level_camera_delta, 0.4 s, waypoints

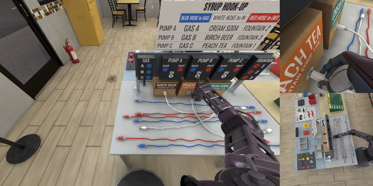R 370 601 502, -37 79 49, 91 43 0, 10, tips 13 28 105, 21 52 106, 5 50 105, -8 34 48, -18 34 44. Base. Head -9 49. Camera 660, 0 75 66, 100 0 0

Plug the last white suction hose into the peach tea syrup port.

R499498503494500500490t506536480i496478490m499483490r500501499l500501499 B500500500 E500500
